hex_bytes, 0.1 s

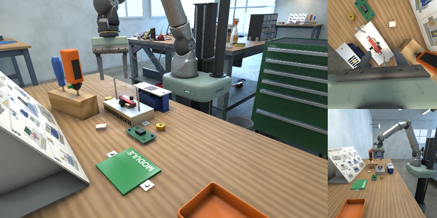R -170 181 660, 5 97 -25, -98 0 -19, 66. Base. Camera 321, -1 42 91, 100 2 0

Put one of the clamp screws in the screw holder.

89F77D87784874965466B800800800
